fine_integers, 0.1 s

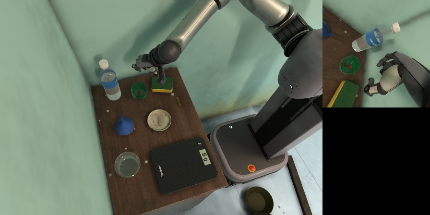R 602 -220 154, -11 -17 -98, 81 -58 0, 22, tips 14 15 90, 13 64 91, 5 36 62, -8 34 55. Camera 704 328 857, -14 -47 -87, -96 29 0
60218,-22027,15372,26963,13866,-2740,2194,1380,1545,9009,1343,6353,9137,524,3644,6220,-817,3400,5516

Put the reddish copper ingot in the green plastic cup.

59822,-21919,16001,27148,13671,-2780,2252,1372,1526,9007,1333,6402,9136,525,3646,6233,-818,3387,5488
